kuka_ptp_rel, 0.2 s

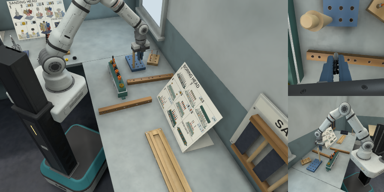R joints 37 34 104 0 42 94, 483 -319 161, 0 0 -100, 75 -66 0, 9. Torso joints 552. Base. Camera -569 -759 1019, 64 24 -73, 39 -92 4

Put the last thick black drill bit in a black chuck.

PTP_REL {A1 1.15, A2 -5.57, A3 8.85, A4 -0.18, A5 -3.25, A6 0.64}
GRIP(0.0)
